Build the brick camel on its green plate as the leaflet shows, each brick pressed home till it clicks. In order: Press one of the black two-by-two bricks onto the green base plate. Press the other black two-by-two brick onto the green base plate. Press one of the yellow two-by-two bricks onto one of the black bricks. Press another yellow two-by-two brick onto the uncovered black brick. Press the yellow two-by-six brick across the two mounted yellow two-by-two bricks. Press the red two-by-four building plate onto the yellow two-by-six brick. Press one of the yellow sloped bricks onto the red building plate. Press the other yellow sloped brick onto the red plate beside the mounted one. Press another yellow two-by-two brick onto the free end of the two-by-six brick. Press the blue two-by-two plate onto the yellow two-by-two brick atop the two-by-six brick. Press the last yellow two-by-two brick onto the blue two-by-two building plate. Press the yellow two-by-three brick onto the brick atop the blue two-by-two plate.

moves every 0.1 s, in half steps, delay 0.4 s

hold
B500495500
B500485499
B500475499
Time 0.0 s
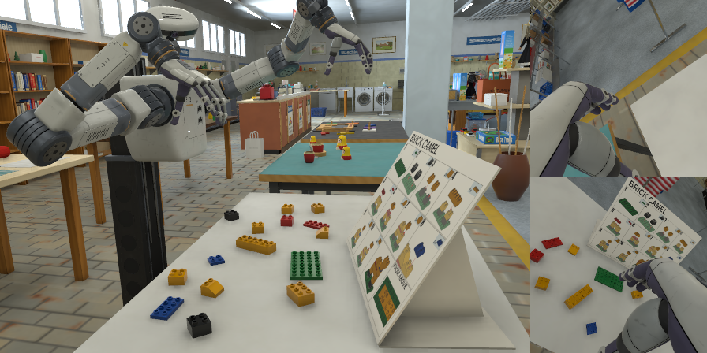C512 R457517496500600500597500474096t515488623i521606624m504606625r487607622l472604602e374522479 L557491573500600500403500526096t515512623i521394624m504394625r487393622l472396602e515479652

B500476499
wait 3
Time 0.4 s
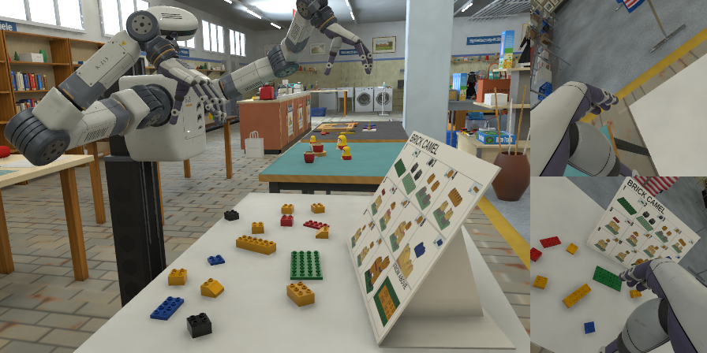C512 R456516493500600500597500474096t515488623i521606624m504606625r487607622l472604602e374522477 L557491570500600499403500526096t515512623i521394624m504394625r487393622l472396602e514479650

hold
hold
hold
hold
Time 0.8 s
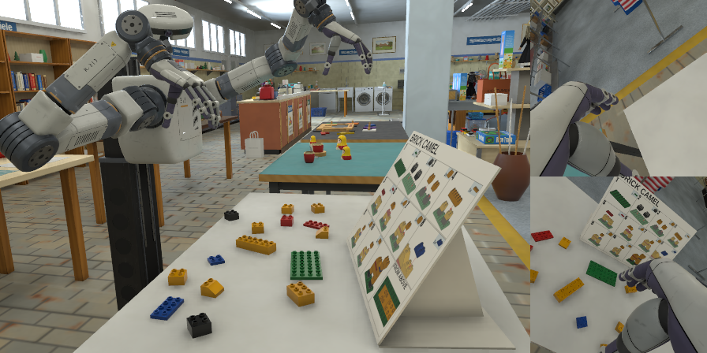C512 R454517487500600500597500474096t515488623i521606624m504606625r487607622l472604602e372522471 L555491564500600500403500526096t515512623i521394624m504394625r487393622l472396602e512479643

hold
hold
hold
R499504497500498500500
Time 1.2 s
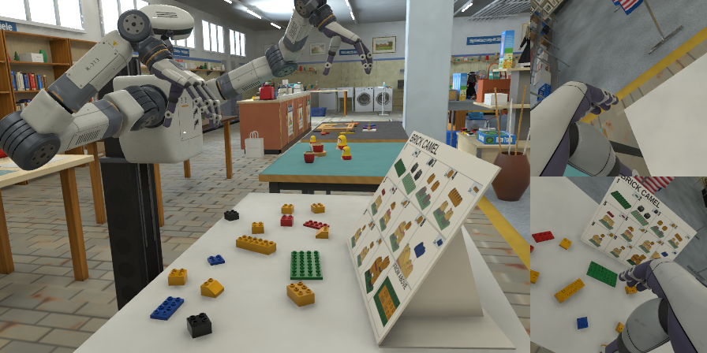C512 R454517487500600500597500474096t515488623i521606624m504606625r487607622l472604602e372522471 L555491564500600500403500526096t515512623i521394624m504394625r487393622l472396602e513479644

R499506502502496501500
R501506504501494503500
R502508507503492503500e505512497 L500500500
R502512507503488503500e507516498
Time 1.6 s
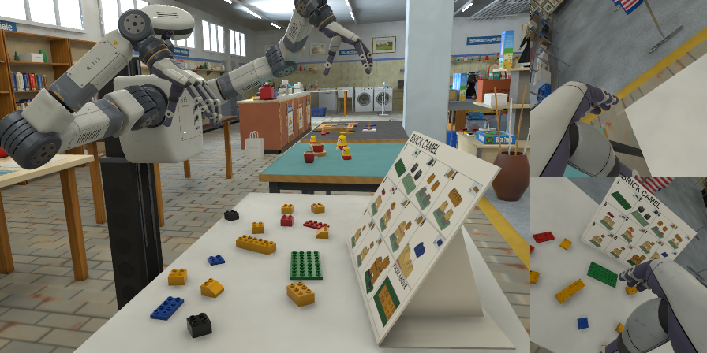C512 R454517488500600500597500474096t515488623i521606624m504606625r487607622l472604602e372522471 L555491564500600500403500526096t515512623i521394624m504394625r487393622l472396602e513479644

R502516507503486503500e504518499
R501518509503484503500e506518500
R503518511506482502500e510520501
R506520515506478502500e508522501
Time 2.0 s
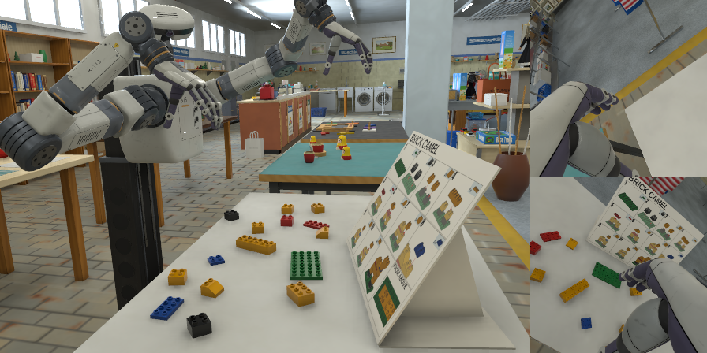C512 R454518489499600502598502479096t515488623i521606624m504606625r487607622l472604602e372523471 L555491564500600500403500526096t515512623i521394624m504394625r487393622l472396602e513479644

R507520517506476502500e513522500
R508522522506472502500e515526499
R509522524508470503500e524528497
R510522527508468501500e522528499
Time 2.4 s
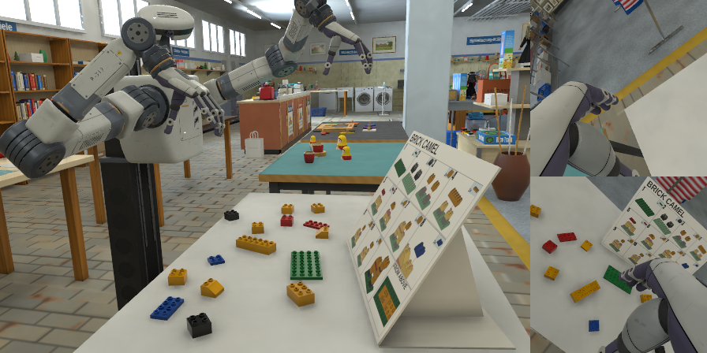C512 R455522491496600504600504491096t515488623i521606624m504606625r487607622l472604602e373526471 L555491564500600500403500526096t515512623i521394624m504394625r487393622l472396602e512479644

R513522530507466498500e525528500
R515520532507462498500e530528497
R517518537507458498500e537526496
R518518540508456496500e541526497
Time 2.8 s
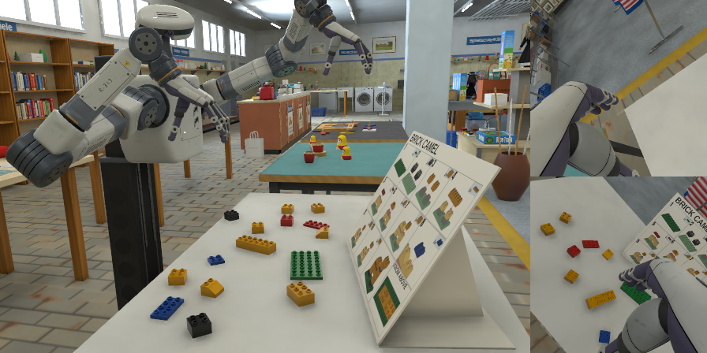C512 R456526496493599508599506512096t515488623i521606624m504606625r487607622l472604602e377531471 L555491564500600500403500526096t515512623i521394624m504394625r487393622l472396602e513479644

R520516542506456494500e545524498
R518512546506454494500e547522497
R520508549504452493500e550516496
R519508551505450491500e556514498
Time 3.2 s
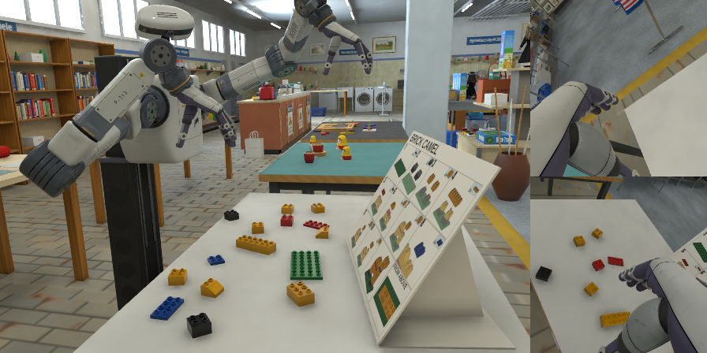C512 R459530503492599511592503539096t515488623i521606624m504606625r487607622l472604602e383537471 L555491564500600500403500526096t515512623i521394624m504394625r487393622l472396602e512479644

R521506551505450491500e556512498
R518504553503450491500e558508498
R516502554501450490500
R514500553501448490500
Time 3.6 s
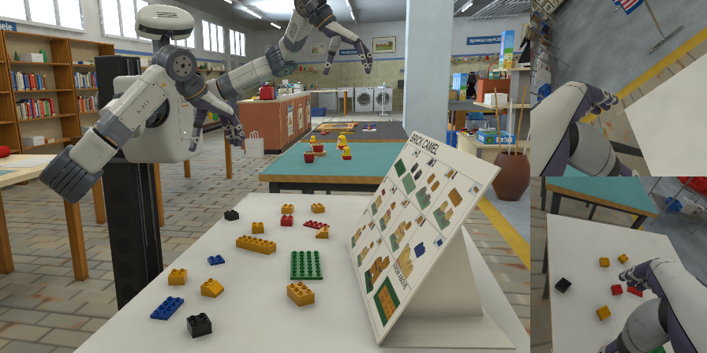C512 R463533512493599511574497567096t515488623i521606624m504606625r487607622l472604602e393541470 L555491564500600500403500526096t515512623i521394624m504394625r487393622l472396602e512478644

R511498550501450490500e558490498
R509498547501452492500e556482498
R508498547501454492500e550476496
R504496544498454493500e555474499
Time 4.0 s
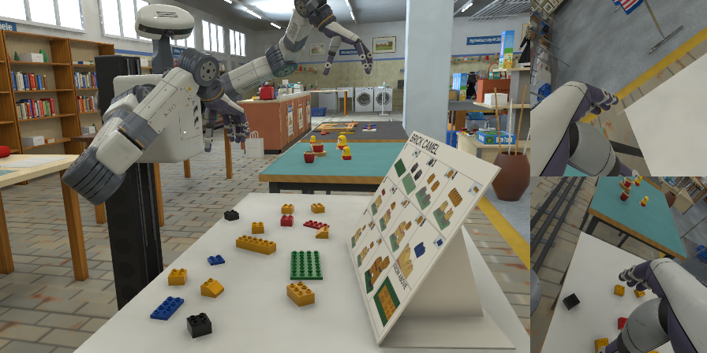C512 R467534523496599511546492589096t515488623i521606624m504606625r487607622l472604602e405542469 L555491564500600500403500526096t515512623i521394624m504394625r487393622l472396602e513478644

R503496541498456493500e551470500
R503496537497458495500e545466498
R500498532497462495500e542466501
R499498527497466495500e535466501
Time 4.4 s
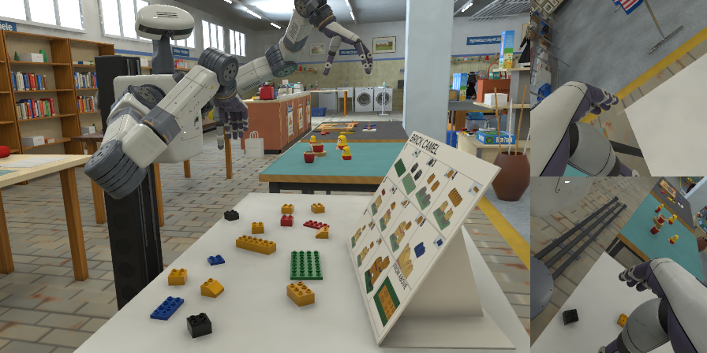C512 R469533533498599510512490599096t515488623i521606624m504606625r487607622l472604602e416538469 L555491564500600500403500526096t515512623i521394624m504394625r487393622l472396602e512479644

R498500525497468497500e535464503
R497500522494470498500e533462503
R498500518494472498500e527466501
R497500516496476499500e521468501
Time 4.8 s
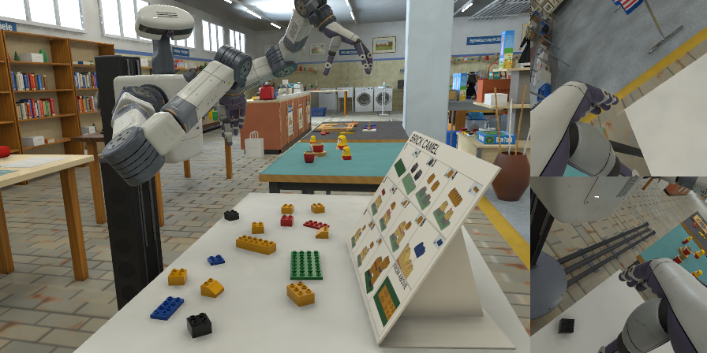C512 R469532540500600507483493598096t515488623i521606624m504606625r487607622l472604602e426532469 L555491564500600500403500526096t515512623i521394624m504394625r487393622l472396602e513479644

R497500514498480499500e516468501
R497500509498482499500e514470503
R497500508496486499500e512474502
R498500506496488501500e512478502
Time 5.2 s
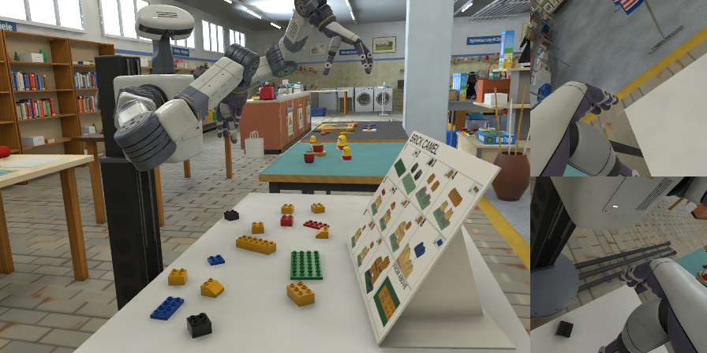C512 R469532544500600503463497593096t515488623i521606624m504606625r487607622l472604602e433525469 L555491564500600500403500526096t515512623i521394624m504394625r487393622l472396602e513478644

R499500504497490501500
R499500502500492500500e504486501
R499500502
R499500502500498500500
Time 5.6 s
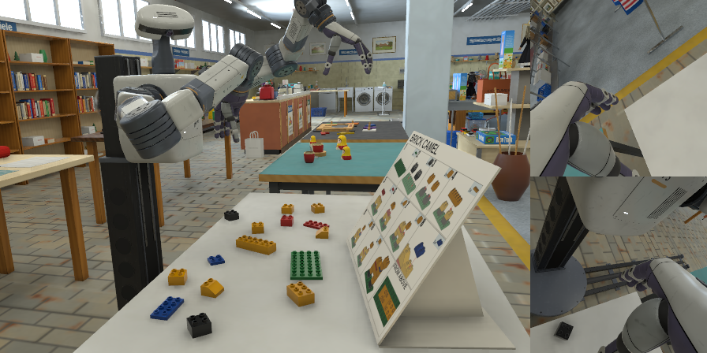C512 R468532546500600501452499588096t515488623i521606624m504606625r487607622l472604602e436519469 L555491564500600500403500526096t515512623i521394624m504394625r487393622l472396602e513478644

hold
R500500500
hold
hold
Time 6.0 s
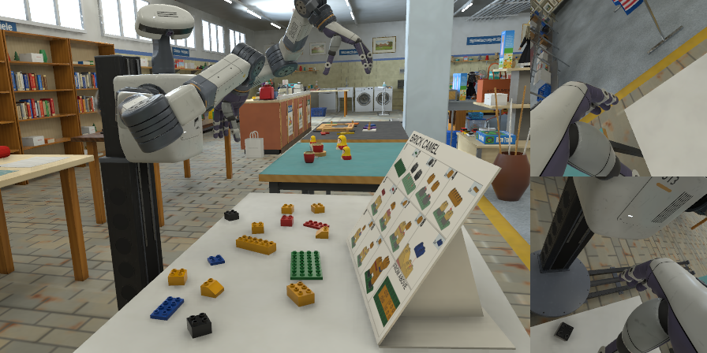C512 R468532546500600500448500585096t515488623i521606624m504606625r487607622l472604602e437516470 L555491564500600500403500526096t515512623i521394624m504394625r487393622l472396602e513478644

hold
Ri501500500r500494501l500499501
Ri502500500m501500500r500467498l501482507
Rm502500500r502439474l505451500
Ri502500500m502500500r502446453l507438474
Rr504472453l505459454
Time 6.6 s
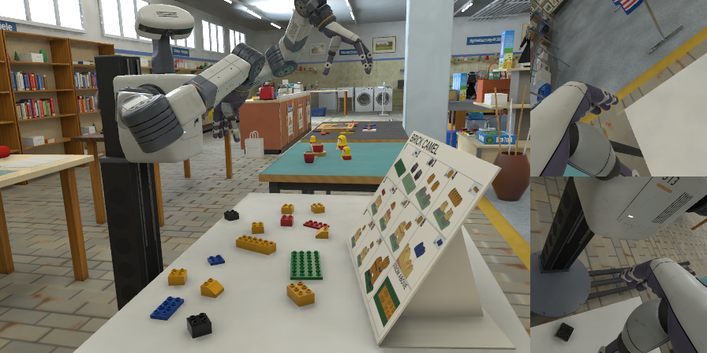C512 R468532546500600500447500585096t515488623i521606624m504606625r487607622l472604602e438516470 L555491564500600500403500526096t515512623i521394624m504394625r487393622l472396602e513478644

Rr501494474l503487460
Rr500499492l500501483
Rr500500495l501500495
R500504500t500501500m500499500r500501496l501500498
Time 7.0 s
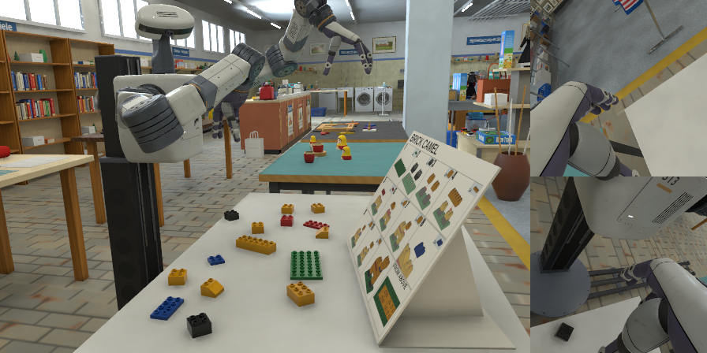C512 R468532546500600500447500585096t515488623i523605624m506606625r489546596l476552600e438516470 L555491564500600500403500526096t515512623i521394624m504394625r487393622l472396602e513478644

R500514500
R500532500t500510501i500486501m500490500l500500499
R500552500t500516501i500485501m500488500
R500572500498500499500t500514501i500488500m500488500
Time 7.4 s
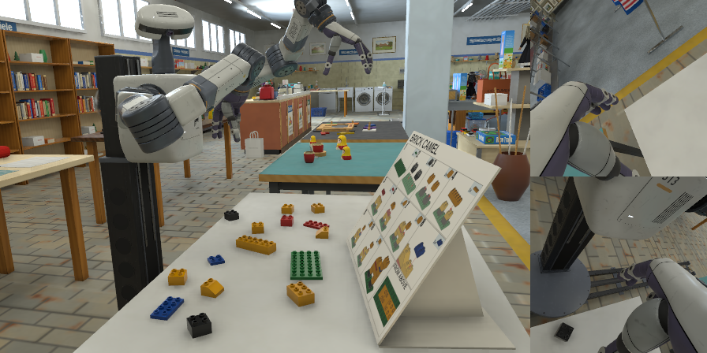C512 R468532546500600500447500585096t515488623i524605624m506606625r490540569l478539562e438516470 L555491564500600500403500526096t515512623i521394624m504394625r487393622l472396602e513478644

R500590500t500512500i500489500m500488500
R500600500t500514500i500488500m500488500e473532493
R500604500t500512500i500489500m500488500
R500600500t500504500i500495500m500494500
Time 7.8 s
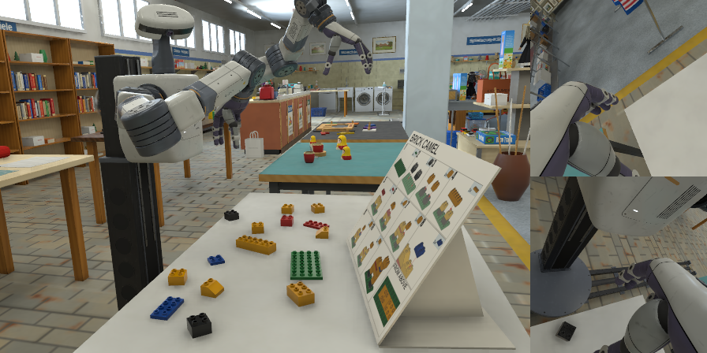C512 R468538546500600500447500585083t515498624i524593626m506597625r490540566l479539560e436518469 L555491564500600500403500526096t515512623i521394624m504394625r487393622l472396602e513478644

R500588500t500502500i500497500m500495500
R499568497t500502500i500498500m500498500
R500546500t501514498i499492499m500493499r500500498l500500498
R500526500t500503500i500498500m500497500r500500499l500500499
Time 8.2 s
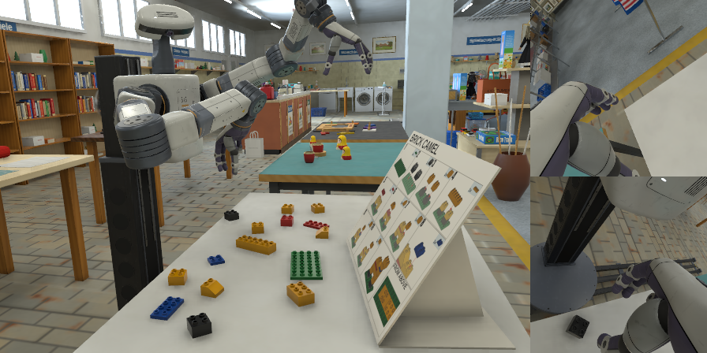C512 R468558546500600499447500585051t515514625i524579626m506582625r490540566l479539560e432525469 L555491564500600500403500526096t515512623i521394624m504394625r487393622l472396602e513478644

Rt500498500i500502500m500499500r500500501
R500502500m500502500r500500501l500500501
hold
hold
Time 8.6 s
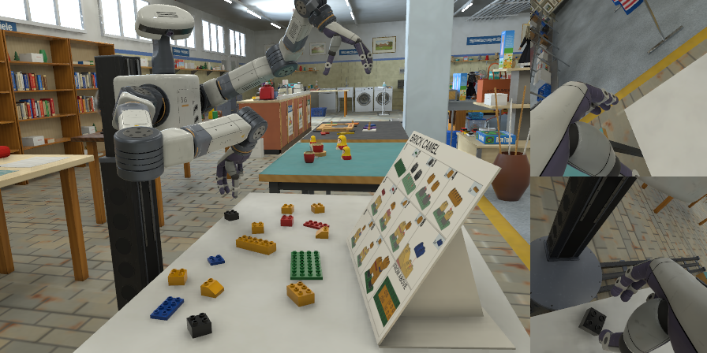C512 R468573546500600499447500585041t515520624i524574625m506577625r490540566l479539559e429531469 L555491564500600500403500526096t515512623i521394624m504394625r487393622l472396602e513478644

R500510500t500499500
R502524501
R502544501502500501500
R503554499t500505500i500495500m500496500
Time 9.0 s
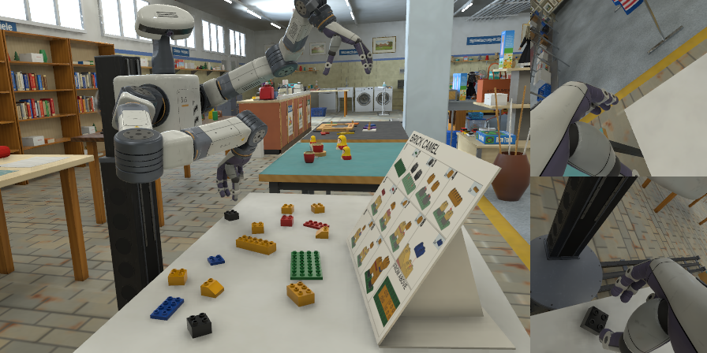C512 R468574546500600499447501585043t515518624i524576625m506576625r490540566l478539560e429532469 L555491564500600500403500526096t515512623i521394624m504394625r487393622l472396602e513478644

R503552499
R502538501i500495500m500496500
R500522500t500504500i500495500m500496500
Ri500495500m500496500
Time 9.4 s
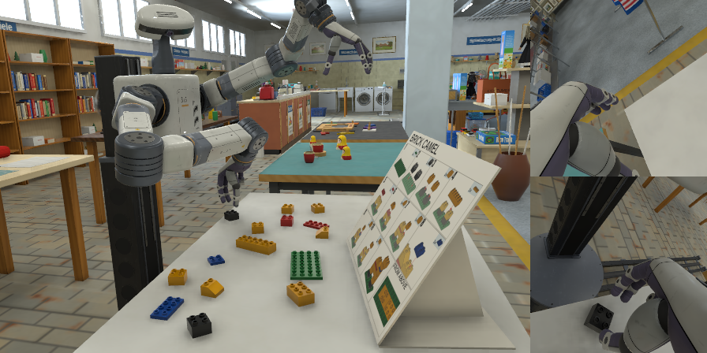C512 R468580547500600500447500585044t515518624i524576625m506576625r490540566l478539560e429533470 L555491564500600500403500526096t515512623i521394624m504394625r487393622l472396602e513478644

R500502500t500504500i500495500m500496500
Rt500499500i500500499m500496500
Ri500501500m500496500
Rt500508498i499496499m500498499
